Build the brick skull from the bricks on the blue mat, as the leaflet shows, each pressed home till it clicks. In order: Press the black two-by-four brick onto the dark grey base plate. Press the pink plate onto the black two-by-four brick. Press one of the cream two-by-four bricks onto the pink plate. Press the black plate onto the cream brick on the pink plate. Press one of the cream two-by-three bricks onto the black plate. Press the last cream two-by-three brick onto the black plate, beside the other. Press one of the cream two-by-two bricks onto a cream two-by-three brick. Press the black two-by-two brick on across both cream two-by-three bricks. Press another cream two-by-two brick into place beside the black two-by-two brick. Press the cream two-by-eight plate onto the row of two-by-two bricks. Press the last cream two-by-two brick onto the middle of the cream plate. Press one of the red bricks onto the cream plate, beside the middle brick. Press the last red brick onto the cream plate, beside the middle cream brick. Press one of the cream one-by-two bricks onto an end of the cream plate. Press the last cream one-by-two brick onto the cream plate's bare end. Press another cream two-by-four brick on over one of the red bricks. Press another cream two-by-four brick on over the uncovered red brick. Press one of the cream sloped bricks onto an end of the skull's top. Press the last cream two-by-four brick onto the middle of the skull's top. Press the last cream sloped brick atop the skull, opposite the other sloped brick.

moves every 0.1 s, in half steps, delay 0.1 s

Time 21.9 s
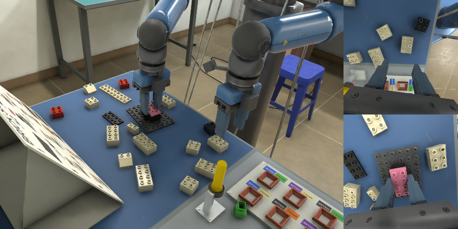C537 R494626428500600500582500558031e513547503 L544611391500600500582500558052e611543433

R499502502
R500504500
R501506498
R501508498
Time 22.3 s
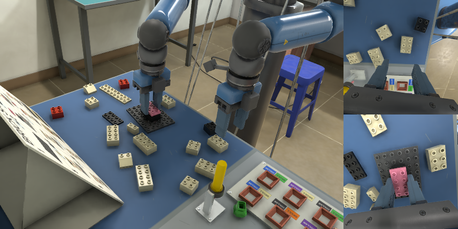C537 R494626428500600500582500558031e513547503 L544611391500600500582500558052e611543433

hold
hold
hold
R500504500500500500510
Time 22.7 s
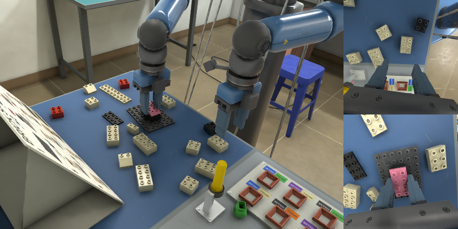C537 R494626428499600500582500558031e513547503 L544611391500600500582500558052e611543433

R500500500500500500511
hold
hold
hold
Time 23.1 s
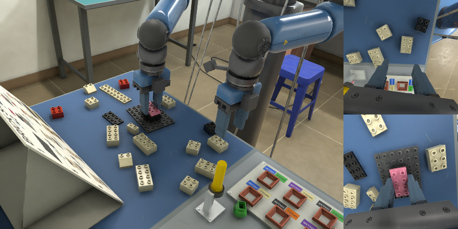C537 R494626428500600501582500558042e513547503 L544611391500600500582500558052e611543433

R500496500
R500480500
R499468502
R499476502
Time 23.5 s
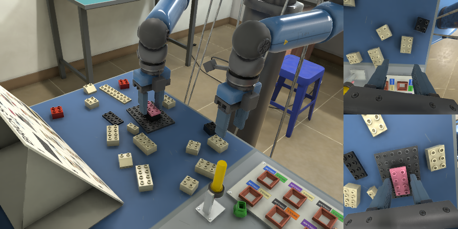C537 R494623428499600500582500558042e514547504 L544611391500600500582500558052e611543433

hold
hold
R500500500501500498468
hold
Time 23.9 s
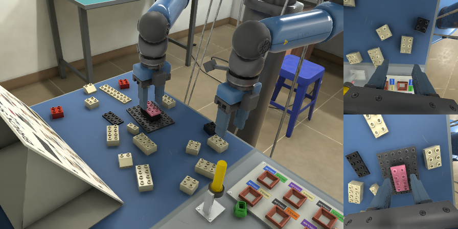C537 R494621429500600501582500558042e514547504 L544611391500600500582500558052e611543433

hold
hold
hold
hold
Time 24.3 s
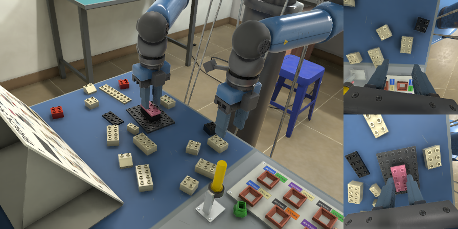C537 R493621429500600501582499558014e514547504 L544611391500600500582500558052e611543433

R500502500
R500516500
R500528500
R500530500
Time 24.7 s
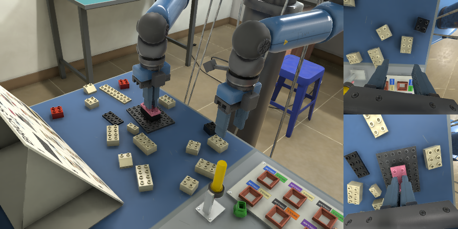C537 R493623429500600501582499558010e514547503 L544611391500600500582500558052e611542433

R500534500
R500536500
hold
hold
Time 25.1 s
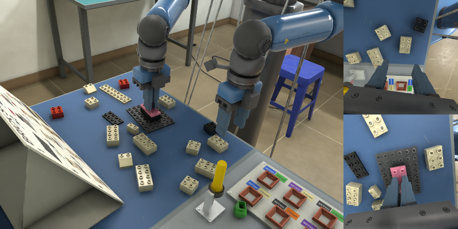C537 R493623429500600500582500558009e513547503 L544611392500600500582501558052e611542433

R500516500
R500500500
R501486498
R500472492
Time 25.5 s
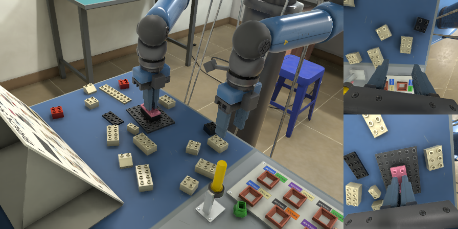C537 R493623428500600501582499558010e514547504 L544611391500600500582500558052e611543433

R500468477
R498474456498498501540
R496486434500496500540
R495496415500496500540
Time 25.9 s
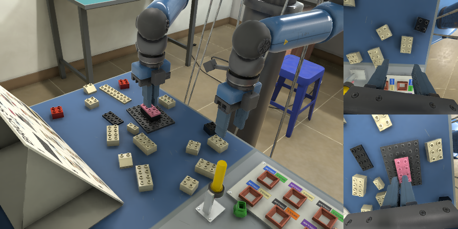C537 R493617422500600500581500559010e512548496 L544611391500600500582500558052e612543433

R495504409500494500540
R494512413500494500533
R496518426500496500500
R499524446500496500500
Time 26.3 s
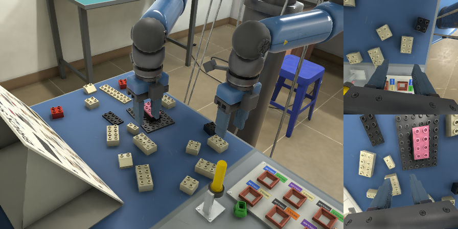C537 R492619402500600501579500562050e508546477 L544611391500600500582500558052e611543433

R499524468498496499500
R499520487498496499500
R499512498
hold
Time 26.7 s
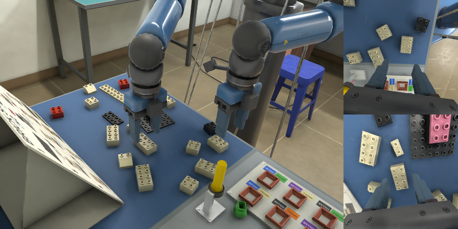C537 R492624396500600500577500564052e507544472 L544611391500600500582500558052e612543433

hold
hold
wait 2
R501510498500498500500
R499520496500496500490
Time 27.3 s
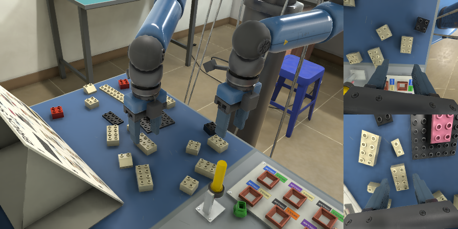C537 R492625396500600500577500564052e507544472 L544611391500600500582500558052e611543433

R499524496
R501526498
R501522498
R500516500
